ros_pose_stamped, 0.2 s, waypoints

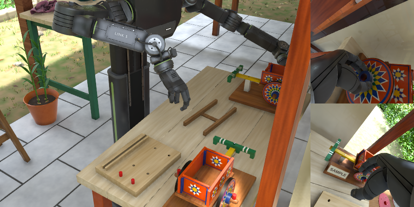R 541 -297 252, 0 0 -100, 100 0 0, 42, tips 12 12 105, 20 66 105, 5 67 105, -8 33 55, -18 32 50. L 535 459 84, 38 -92 7, -67 -23 70, 24, tips 13 -21 105, 20 -56 105, 5 -58 105, -9 -35 48, -18 -34 44. Base. Camera 1219 -997 872, -63 56 -54, 67 75 0
right_pose: {position: {x: 0.5409, y: -0.2973, z: 0.2517}, orientation: {x: 0.708, y: 0.706, z: 0.002, w: 0.000}}
right_gripper: {position: 0.0417}
right_thumb: {thumb_x: 0.0124, thumb_y: 0.0122, thumb_z: 0.1049}
right_index: {index_x: 0.0197, index_y: 0.0664, index_z: 0.1054}
right_middle: {middle_x: 0.0052, middle_y: 0.0666, middle_z: 0.1055}
right_ring: {ring_x: -0.0082, ring_y: 0.0333, ring_z: 0.0555}
right_little: {little_x: -0.0179, little_y: 0.0324, little_z: 0.0496}
left_pose: {position: {x: 0.5348, y: 0.4589, z: 0.0837}, orientation: {x: 0.668, y: -0.133, z: 0.409, w: 0.607}}
left_gripper: {position: 0.0237}
left_thumb: {thumb_x: 0.0128, thumb_y: -0.0207, thumb_z: 0.1046}
left_index: {index_x: 0.0204, index_y: -0.0559, index_z: 0.1048}
left_middle: {middle_x: 0.0048, middle_y: -0.0582, middle_z: 0.1050}
left_ring: {ring_x: -0.0089, ring_y: -0.0353, ring_z: 0.0482}
left_little: {little_x: -0.0183, little_y: -0.0344, little_z: 0.0441}
base: {forward: 0.0000, left: 0.0000, turn_left: 0.000}

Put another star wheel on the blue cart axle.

right_pose: {position: {x: 0.5412, y: -0.2980, z: 0.2516}, orientation: {x: 0.709, y: 0.706, z: 0.008, w: -0.005}}
right_gripper: {position: 0.0423}
right_thumb: {thumb_x: 0.0123, thumb_y: 0.0125, thumb_z: 0.1049}
right_index: {index_x: 0.0207, index_y: 0.0662, index_z: 0.1054}
right_middle: {middle_x: 0.0051, middle_y: 0.0671, middle_z: 0.1054}
right_ring: {ring_x: -0.0083, ring_y: 0.0335, ring_z: 0.0548}
right_little: {little_x: -0.0175, little_y: 0.0324, little_z: 0.0489}
left_pose: {position: {x: 0.5358, y: 0.4568, z: 0.0835}, orientation: {x: 0.644, y: -0.171, z: 0.456, w: 0.590}}
left_gripper: {position: 0.0091}
left_thumb: {thumb_x: 0.0127, thumb_y: -0.0279, thumb_z: 0.1035}
left_index: {index_x: 0.0200, index_y: -0.0537, index_z: 0.1042}
left_middle: {middle_x: 0.0049, middle_y: -0.0545, middle_z: 0.1042}
left_ring: {ring_x: -0.0090, ring_y: -0.0355, ring_z: 0.0479}
left_little: {little_x: -0.0178, little_y: -0.0333, little_z: 0.0454}
base: {forward: 0.0000, left: 0.0000, turn_left: -0.001}
